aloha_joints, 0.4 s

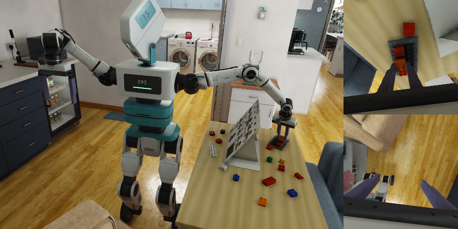R joints -21 135 40 97 -48 93 -147, 407 -303 393, 0 0 -100, 0 -100 0, 128. L joints 41 112 -132 57 -27 40 69, -162 808 61, -31 15 -94, -43 -90 0, 31. Torso joints 349. Base. Camera 1327 422 812, -89 -20 -41, -23 97 3
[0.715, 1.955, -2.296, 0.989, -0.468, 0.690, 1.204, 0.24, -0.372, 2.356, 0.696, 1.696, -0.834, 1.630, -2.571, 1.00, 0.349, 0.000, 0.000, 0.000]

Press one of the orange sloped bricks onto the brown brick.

[0.724, 1.935, -2.324, 0.995, -0.460, 0.659, 1.215, 0.00, -0.372, 2.356, 0.695, 1.696, -0.834, 1.630, -2.572, 1.00, 0.349, 0.000, 0.000, 0.000]
